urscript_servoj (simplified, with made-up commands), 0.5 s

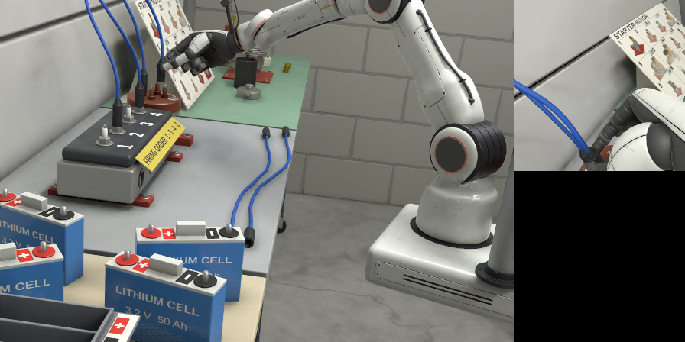R joints 22 35 79 71 28 -27, 894 -169 213, 58 61 -53, 71 -70 -3, 6, tips 21 47 177, 22 85 179, 10 64 89, -14 61 79, -31 60 72. Torso joints 530. Base. Camera -114 1384 592, 39 -86 -34, -89 -44 9
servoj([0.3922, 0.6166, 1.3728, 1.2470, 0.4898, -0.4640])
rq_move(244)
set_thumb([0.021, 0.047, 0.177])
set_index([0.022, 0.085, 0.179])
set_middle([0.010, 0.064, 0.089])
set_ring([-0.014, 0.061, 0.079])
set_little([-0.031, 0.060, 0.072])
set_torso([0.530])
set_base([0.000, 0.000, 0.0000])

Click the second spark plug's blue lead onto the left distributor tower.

servoj([0.3381, 0.6101, 1.3634, 1.0943, 0.4542, -0.2538])
rq_move(255)
set_thumb([0.025, 0.073, 0.168])
set_index([0.027, 0.058, 0.169])
set_middle([0.009, 0.064, 0.089])
set_ring([-0.014, 0.062, 0.079])
set_base([0.000, 0.000, -0.0002])
